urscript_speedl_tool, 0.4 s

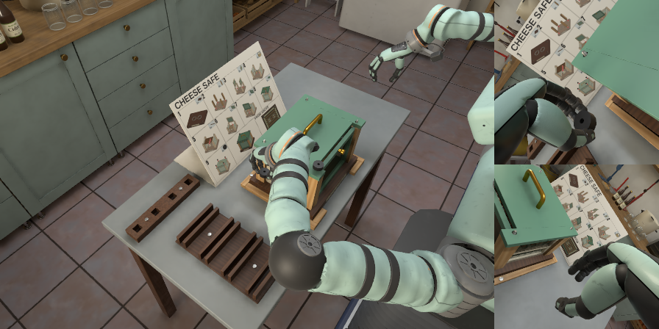R 401 641 891, 0 100 0, -98 0 22, 34, tips 13 16 104, 20 63 106, 6 63 105. L 42 745 616, 0 100 0, 69 0 -73, 19, tips 13 -22 104, 21 -55 105, 5 -53 105. Base. Camera 917, 0 76 65, 100 0 0

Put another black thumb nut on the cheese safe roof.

speedl(in_tool([0.000, 0.000, 0.000, 0.00, 0.00, 0.00]), a=5) # right
rq_move(146) # right
set_thumb([0.000, 0.000, 0.000]) # right
set_index([0.000, 0.000, 0.000]) # right
set_middle([0.000, 0.000, 0.000]) # right
speedl(in_tool([0.070, -0.068, -0.121, 0.00, -0.01, -0.63]), a=5) # left
rq_move(241) # left
set_thumb([0.000, 0.000, 0.000]) # left
set_index([0.000, 0.000, 0.000]) # left
set_middle([0.000, 0.000, 0.000]) # left
set_base([0.000, 0.000, 0.000])
